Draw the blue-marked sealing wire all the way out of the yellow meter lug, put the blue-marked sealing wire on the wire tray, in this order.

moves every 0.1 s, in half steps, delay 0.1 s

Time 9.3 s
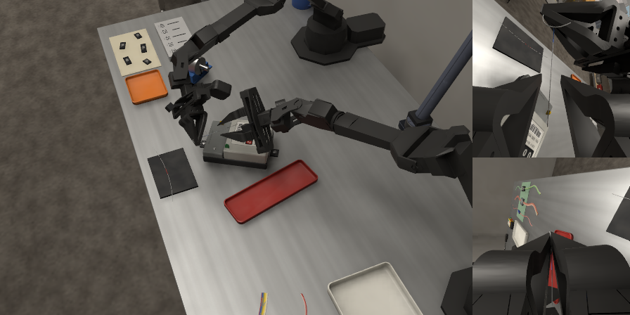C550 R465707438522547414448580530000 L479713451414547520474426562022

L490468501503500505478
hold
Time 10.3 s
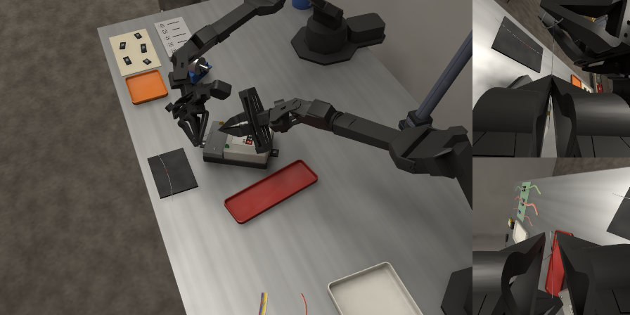C550 R465707438522546414448580530016 L478713451414547520474426562000

R493476506
R483464521
R473450540496502501540
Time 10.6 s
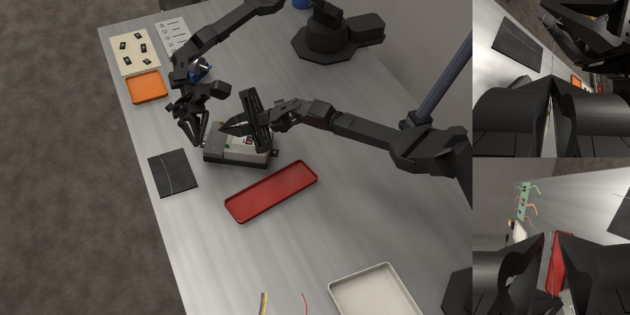C550 R465707438522546414448580530016 L478713451414547520474426562000

R474430565496504501540
R483412585495504503540 L499472496503502503500
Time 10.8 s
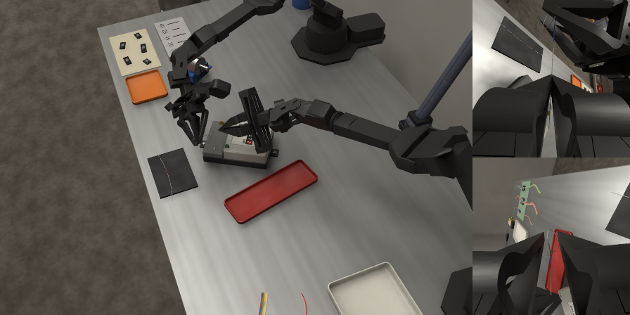C550 R464708440523547415449581530016 L478713451414547520474426562000

R506394600493502506540 L521484484500504492500
R527394600492500508532 L545500467497508480500
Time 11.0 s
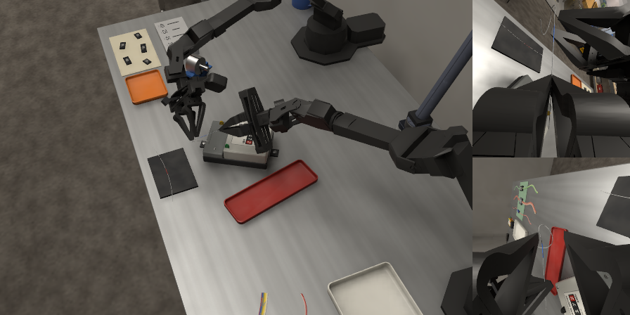C550 R462706446523547415451581532034 L478713451414547520475426562000

R537406592493500506500 L566500451496510470500
R537422575 L576494444497510466500
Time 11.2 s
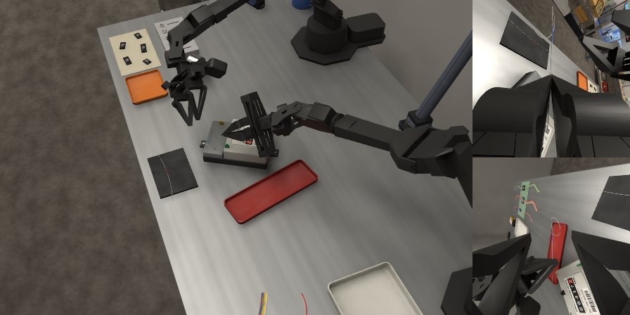C550 R463701454522547415450581532052 L482719450417553520472430566000

R526438551 L579500440497510464500
L583512440497510464500
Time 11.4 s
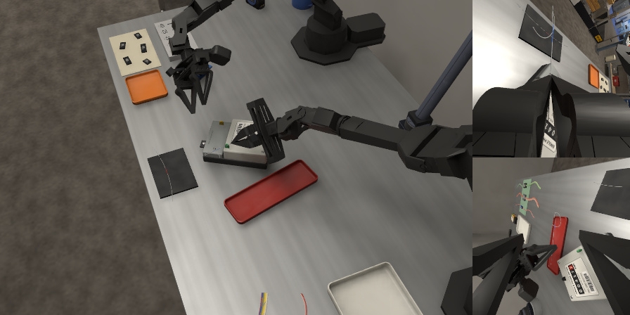C550 R466697460522547415450581532066 L488722446424561521467436569000

L586524442497508466500
L586532444498508468500
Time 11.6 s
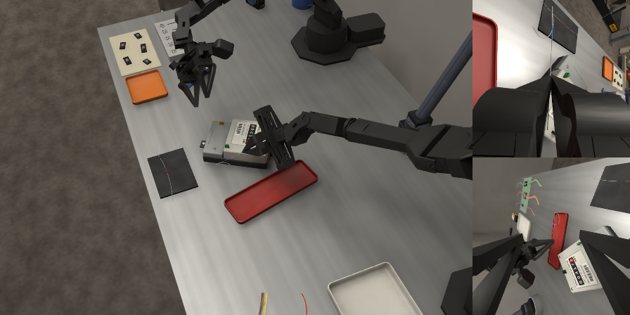C550 R467696463523547415450581532066 L495726442432571522463442572000

L581534447498506469500
L570528452500506475500
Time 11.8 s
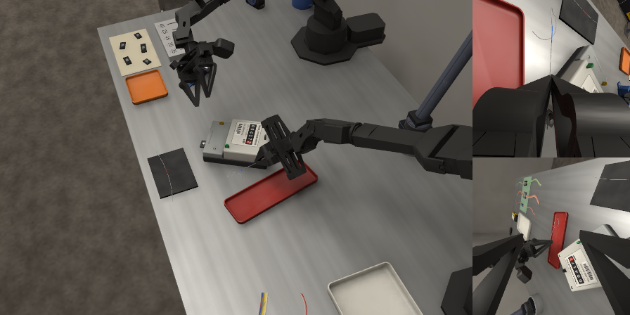C550 R468696463523547415451581532066 L502731437441578521459448575000

L554518461501504481500
L537504469501502487500
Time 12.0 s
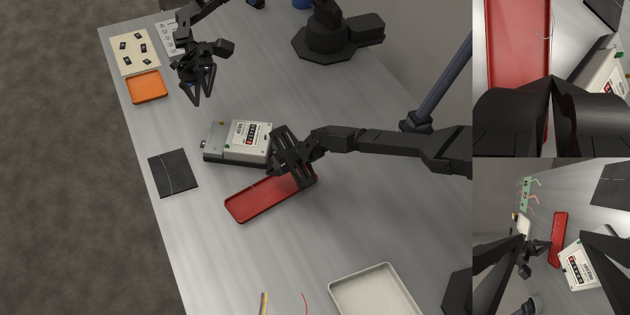C550 R468696463523547415451581532066 L509737434449584521456454577000

L518488483
hold
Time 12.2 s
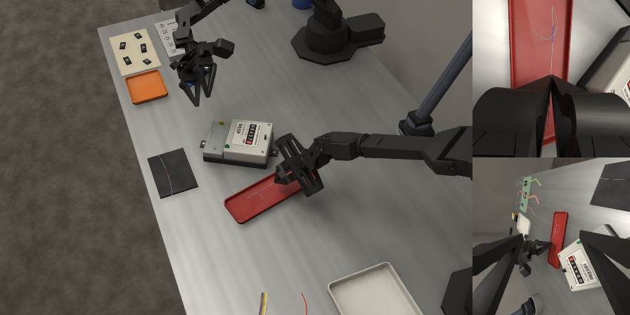C550 R468696463523547415451581532066 L513741431454587520454458578000

L497468497
hold
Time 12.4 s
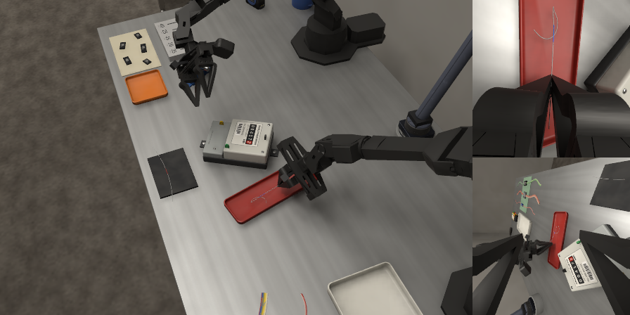C550 R468696463523547415451581532066 L515742430456588520453459578000

L490466503502498508500
L486472510498492515500
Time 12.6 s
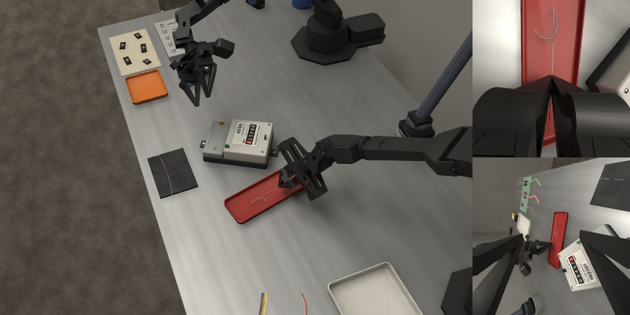C550 R468696463523547415451581532066 L515742430456588520453459578000

L484476517494486522518
L487478522495490522500
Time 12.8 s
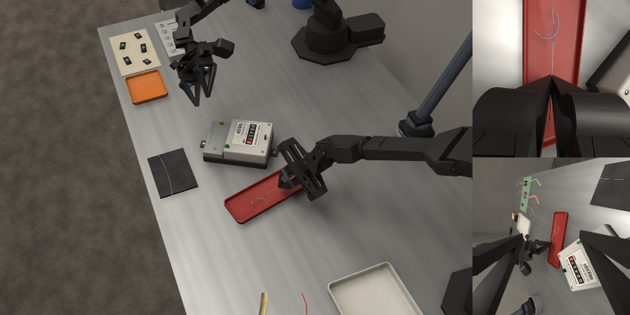C550 R468696463523547415451581532066 L514742429455587518452459578000

L492480525
hold
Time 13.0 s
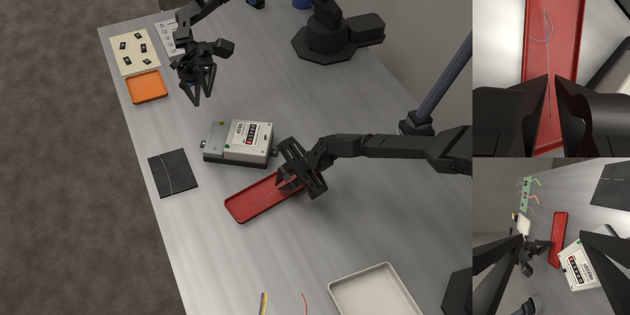C550 R468696463523547415451581532066 L514741429450585514450458576012

L490472509
L499454502
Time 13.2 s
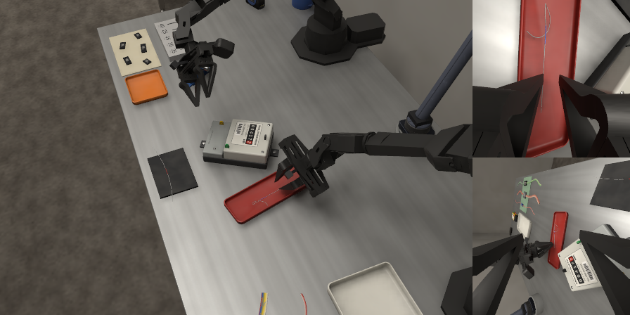C550 R468696463523547415451581532066 L514741430448584513451458577018

L507428494
L516394483
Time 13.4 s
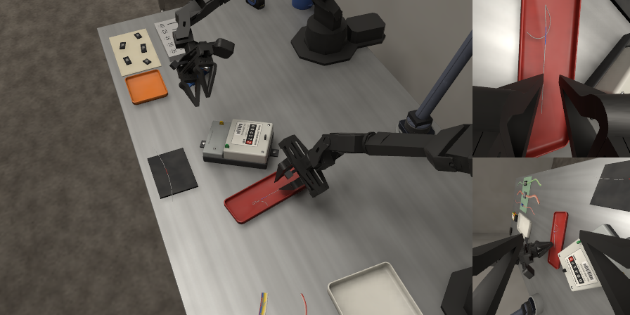C550 R468696463523547415451581532066 L514741430448585512451459577018

L529364476506500507540
L541352468505500505540
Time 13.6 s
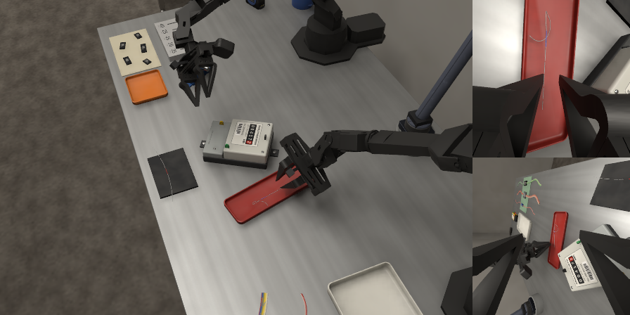C550 R468696463523547415451581532066 L515737429448585512451459577018

L551350468503500505540
L554360471503500505536
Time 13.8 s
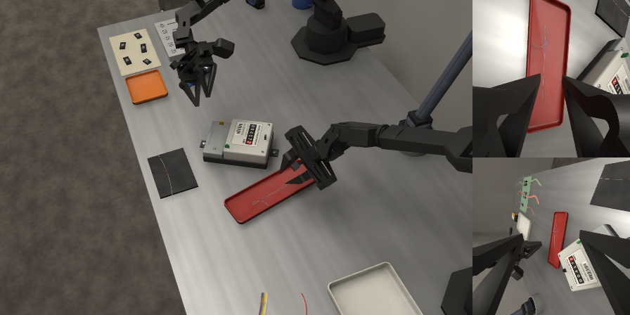C550 R468696463523547415451581532066 L518728426448584512451459577029

L550382478
L536416488
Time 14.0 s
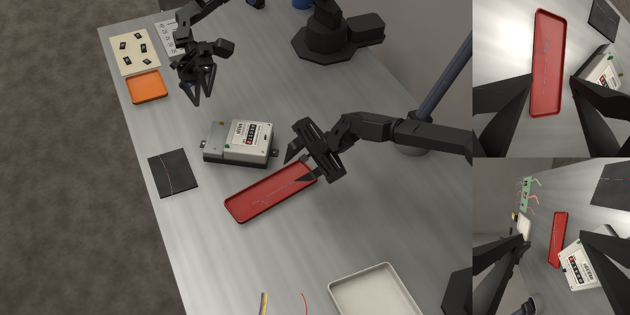C550 R468696463523547415451581532066 L521718423447584512451459577047

hold
hold
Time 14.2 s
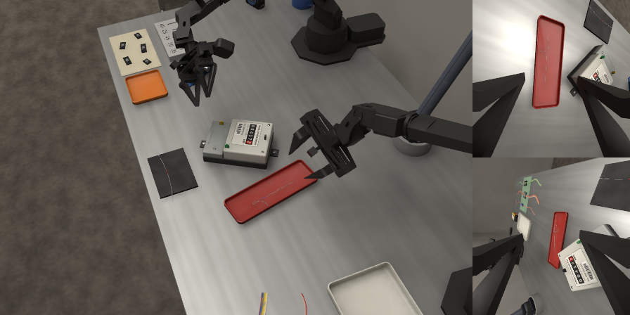C550 R468696463523547415451581532066 L525712422447584512451459577065

L505472503
hold
